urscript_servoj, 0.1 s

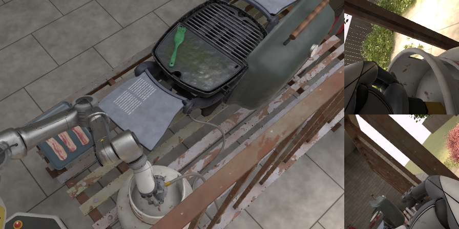R joints 52 50 -4 129 -108 58 -71, 480 -47 676, 0 100 -6, 100 0 0, 104, tips 9 -10 133, 25 112 135, 7 113 135, -11 113 131. L joints 49 54 -22 122 69 -78 -26, 653 203 447, 52 11 -85, -21 98 0, 40, tips 14 -23 132, 26 -80 134, 8 -78 134, -11 -47 60. Torso joints 670. Camera 659 -198 1747, 1 48 -88, 100 7 6
servoj([0.9048, 0.8782, -0.0713, 2.2465, -1.8901, 1.0162, -1.2318]) # right
rq_move(0) # right
set_thumb([0.009, -0.010, 0.133]) # right
set_index([0.025, 0.112, 0.135]) # right
set_middle([0.007, 0.113, 0.135]) # right
set_ring([-0.011, 0.113, 0.131]) # right
servoj([0.8614, 0.9340, -0.3925, 2.1272, 1.2119, -1.3698, -0.4538]) # left
rq_move(157) # left
set_thumb([0.014, -0.023, 0.132]) # left
set_index([0.026, -0.080, 0.134]) # left
set_middle([0.008, -0.078, 0.134]) # left
set_ring([-0.011, -0.047, 0.060]) # left
set_torso([0.670])

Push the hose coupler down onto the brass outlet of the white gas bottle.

servoj([0.9075, 0.8747, -0.0778, 2.2357, -1.8903, 1.0143, -1.2386]) # right
servoj([0.8287, 0.9220, -0.4116, 2.1028, 1.1947, -1.3469, -0.4829]) # left
rq_move(193) # left
set_thumb([0.018, -0.063, 0.119]) # left
set_index([0.024, -0.059, 0.130]) # left
set_middle([0.006, -0.060, 0.128]) # left
set_ring([-0.011, -0.046, 0.060]) # left
set_torso([0.668])
